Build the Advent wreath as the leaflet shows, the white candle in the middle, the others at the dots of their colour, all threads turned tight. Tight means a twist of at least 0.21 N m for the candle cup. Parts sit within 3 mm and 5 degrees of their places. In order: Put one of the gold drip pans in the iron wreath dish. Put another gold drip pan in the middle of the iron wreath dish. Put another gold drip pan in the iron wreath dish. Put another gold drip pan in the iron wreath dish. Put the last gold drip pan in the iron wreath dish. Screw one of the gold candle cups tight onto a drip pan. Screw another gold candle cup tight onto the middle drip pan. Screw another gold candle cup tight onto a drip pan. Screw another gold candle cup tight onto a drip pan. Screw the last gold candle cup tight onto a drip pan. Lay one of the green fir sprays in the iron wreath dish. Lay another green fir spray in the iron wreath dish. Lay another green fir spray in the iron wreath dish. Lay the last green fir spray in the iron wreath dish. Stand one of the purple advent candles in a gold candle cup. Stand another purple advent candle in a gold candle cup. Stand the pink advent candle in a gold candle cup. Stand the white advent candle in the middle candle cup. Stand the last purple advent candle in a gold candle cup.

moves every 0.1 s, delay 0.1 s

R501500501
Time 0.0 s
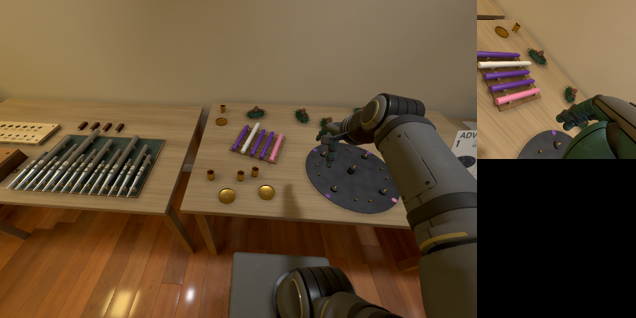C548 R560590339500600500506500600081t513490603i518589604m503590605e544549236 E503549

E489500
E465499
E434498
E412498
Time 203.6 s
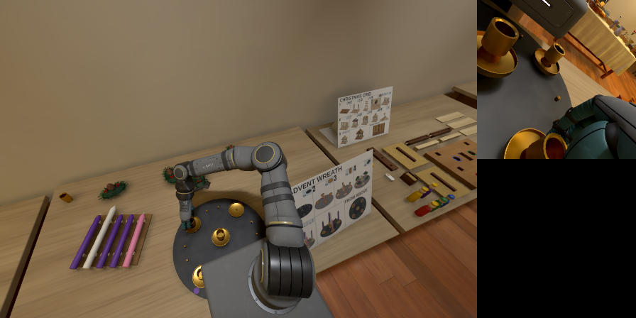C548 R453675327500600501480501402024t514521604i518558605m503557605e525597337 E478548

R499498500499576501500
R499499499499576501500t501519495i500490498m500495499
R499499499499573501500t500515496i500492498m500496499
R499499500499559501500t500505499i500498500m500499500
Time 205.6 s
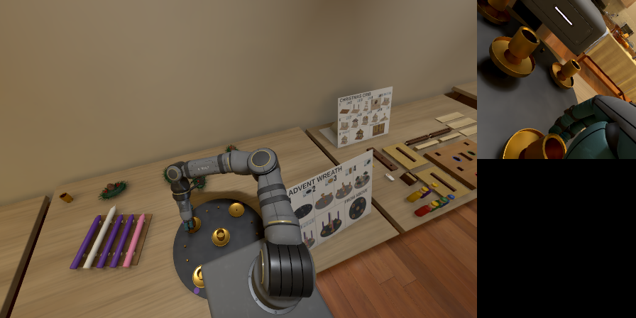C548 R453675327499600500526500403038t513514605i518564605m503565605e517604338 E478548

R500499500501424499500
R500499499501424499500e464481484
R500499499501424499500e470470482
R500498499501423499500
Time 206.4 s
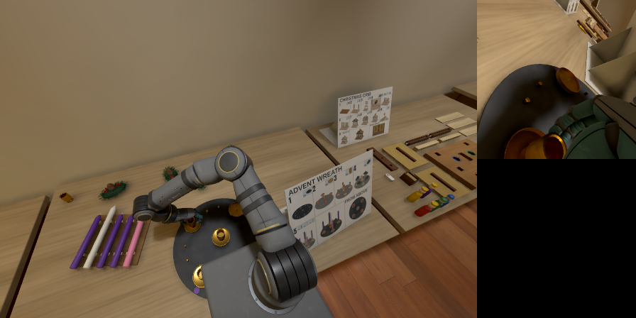C548 R453675327499600500593501535038t513514605i518564605m503565605e498593330 E478548

R501499500500424499500
R501499499501424500500
R501499499500424500500e540470498
R501500499500424500500
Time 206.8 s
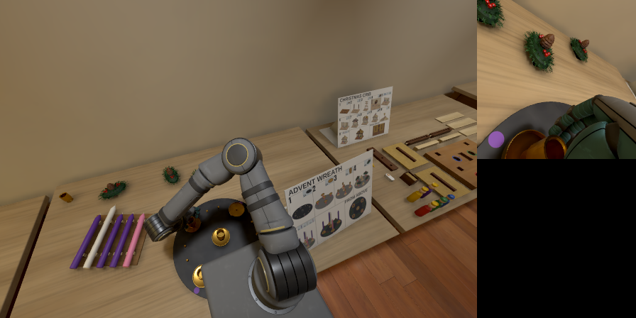C548 R453675327500600500537500593038t513514605i518564605m503565605e504583329 E478548

R501500499500427500500t500504500i500498500m500498500e551474496
R502500499500442500500t500509500i500493500m500492500
R502499499500461500500t500504500i500496501m500497501
R501499500500479501500t501508499i500496500m500498500
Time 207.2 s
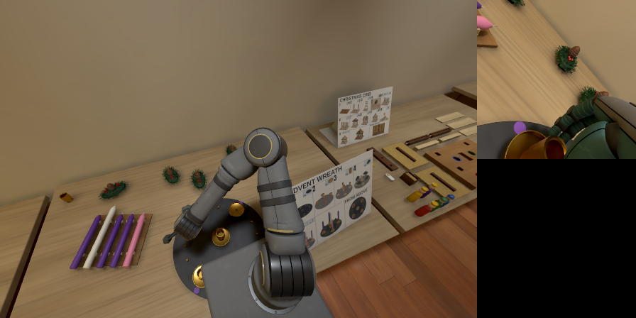C548 R452675327500600500460500592033t513517605i518562605m503562605e518575328 E478548

Rt501517495i500490497m500495498
Rt502527491i500483495m500491497
Rt502522493i500486496m500493498
R500499501t502523492i499486496
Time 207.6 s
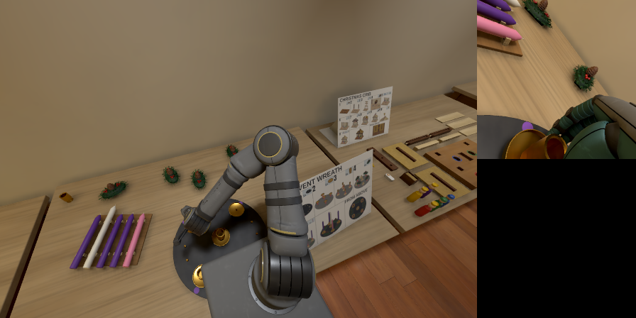C548 R453675327500600500444500583024t513522604i518558605m503559605e522573327 E478548

Rt502525490i499485495m501493497
R500499501500508500500
R500499501500521500500e486507504
R500499502500537500500
R500499502500552500500
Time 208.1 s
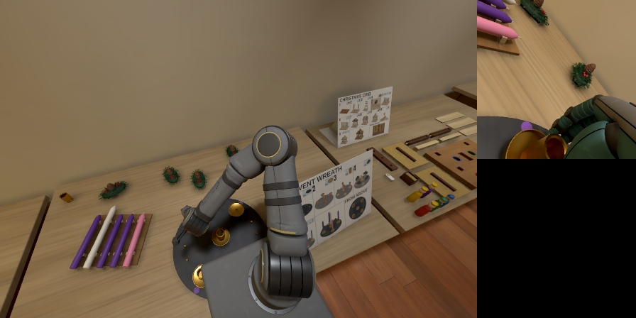C548 R453675327500600500450500586023t513522604i519558605m503558604e521574328 E478548

R500499502500563500500e457524505
R501499501500568499500
R501499501500570499500
R501499500500571499500e465529501
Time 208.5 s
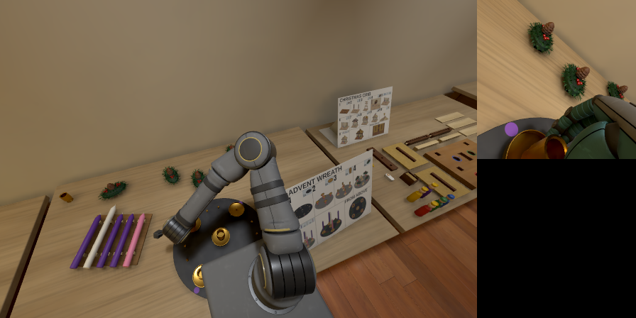C548 R452675327499600500508501600023t512522604i519557604m503558604e509580330 E478548

R502499500500571499500t505526490i498486496m500494498
R502499500500572499500
R502499499500571499500e484527503
R501499499500571499500
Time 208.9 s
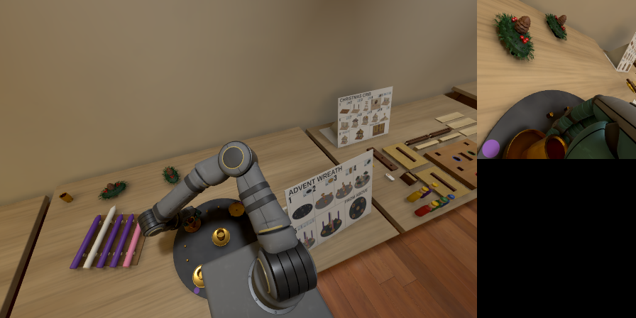C548 R453675327499600500575501566023t512522604i518558605m503558604e500589330 E478548

R501499499499570499500
R501499499499570499500
R501499499499570500500t502524491i499484495m501493498
R501499499500570500500e520511511
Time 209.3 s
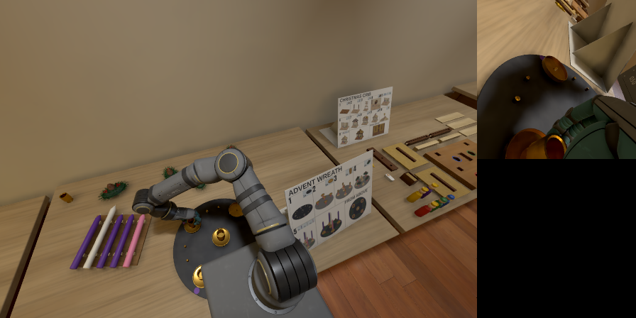C548 R453675327500600500600500494023t514523604i518559605m503558604e498596331 E478548

R501499499500571500500
R500498499500571500500
R500498499499568500500
R500498499499562500500
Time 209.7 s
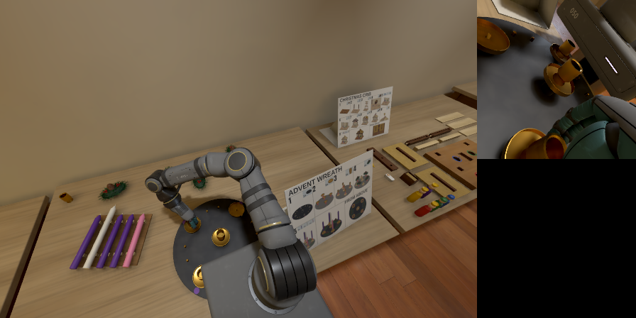C548 R453675327500600501568500426023t515522604i517558605m504558604e505599334 E478548

R500498499499553500500e539496507
R500498499500544500500t499525491i500484495m500494498
R499498499500537501500
R499499499500533501500e532498502
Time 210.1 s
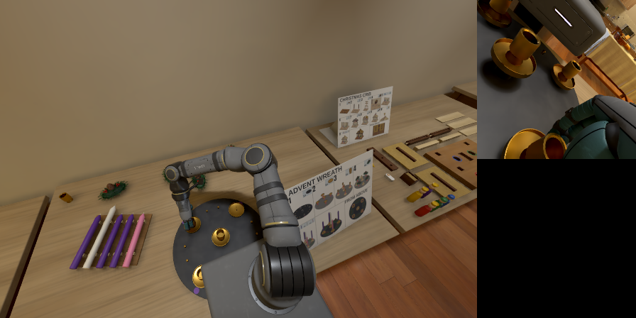C548 R453675327501600500512500401023t515522604i518558605m503558604e517597337 E478548

R499499499500532501500e531502502
R499499499500531501500
R499498499500531501500
R499498499500531500500
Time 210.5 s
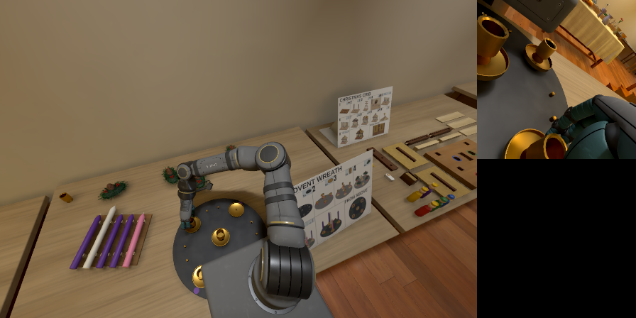C548 R453675327500600500476500403023t513522604i519558605m503558604e526597338 E478548

R498499499500531500500e528495496
R498499499500531500500
R498499499500531501500t505526490
R498498500501531501500
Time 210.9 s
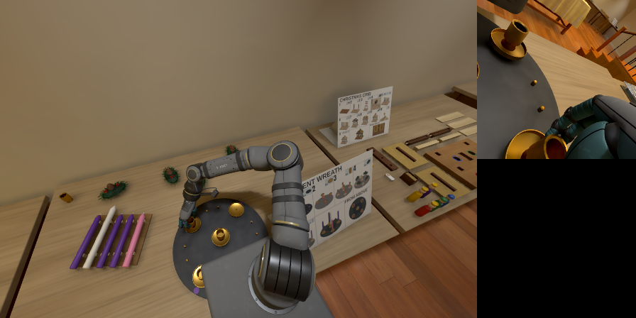C548 R453675327501600499444500417023t510522604i519557605m503558604e534595337 E478548

R498498500501531501500
R498499500501532501500
R498499500501532501500t508526490
R499499500501532500500e502472488
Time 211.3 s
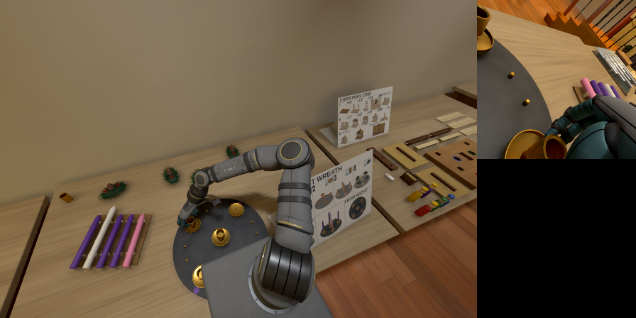C548 R453675327500600499420500440023t508522604i519557605m503558604e539589334 E478548

R499499500500528500500t511526490
R499498500500522501500
R499499500501516501500t514526490i497486495
R499499500501512500500
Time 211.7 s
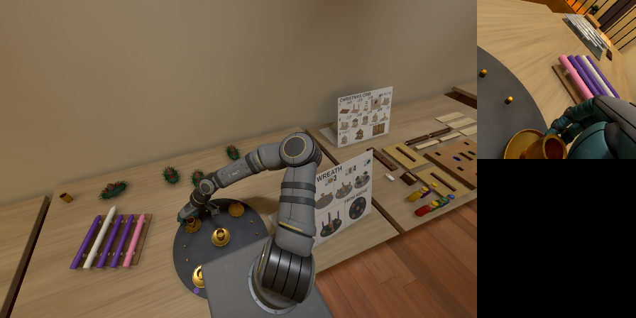C548 R453675327500600499405500468022t506522603i520557605m503557604e539582331 E478548

R499499499501511500500
R500500500500497500500t516526490
hold
Rt517527490m500496499
